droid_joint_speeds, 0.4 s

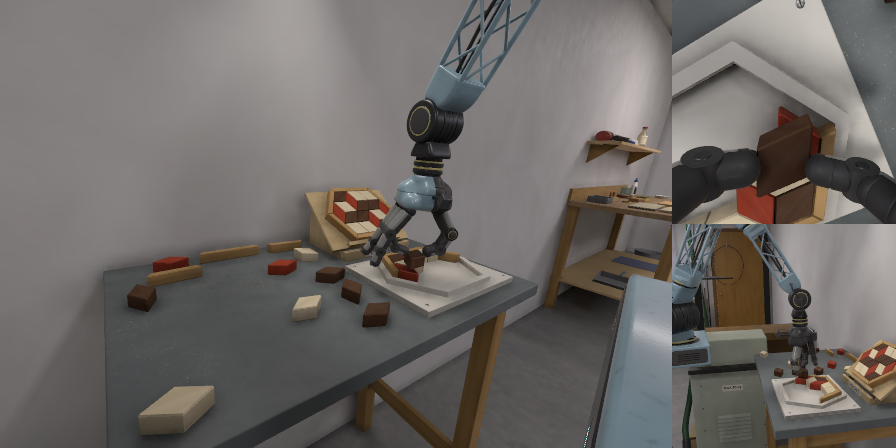R joints 46 24 20 126 -15 31 -66, 508 -244 76, 2 0 -100, 63 78 1, 30, tips 0 -29 158, 30 95 176, 0 25 160, -30 103 173. Torso joints 506. Base. Camera 183 343 295, 68 -69 -24, -70 -71 7

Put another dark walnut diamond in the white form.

[0.12, 0.01, -0.01, 0.00, -0.01, -0.01, -0.15, 0.90, 0.000, 0.000, 0.000, 0.000, 0.000, 0.000, 0.000, 0.000, 0.000, 0.000, 0.000, 0.000, 0.000, 0.000, 0.000, 0.000]
